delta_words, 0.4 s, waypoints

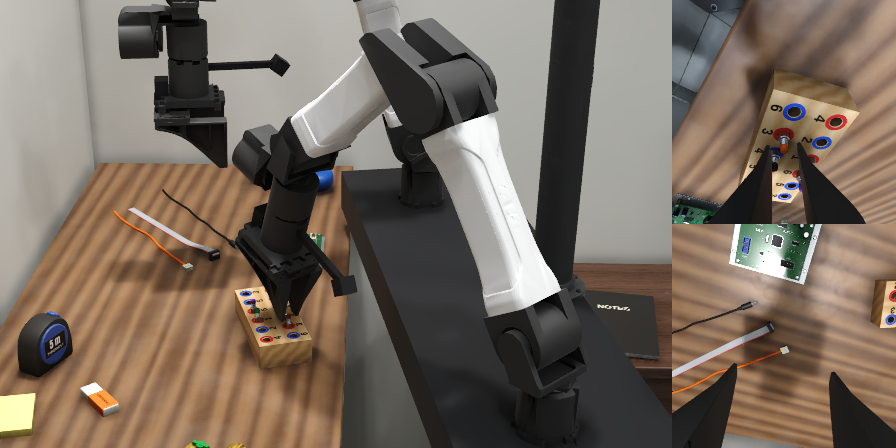R -167 596 1542, -1 100 -1, 13 -1 -99, 75. L -61 725 1294, -21 94 26, -77 1 -64, 22. Camera 784, 0 42 91, 100 0 0

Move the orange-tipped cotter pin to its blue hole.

R right 0 L cw 1 close 22
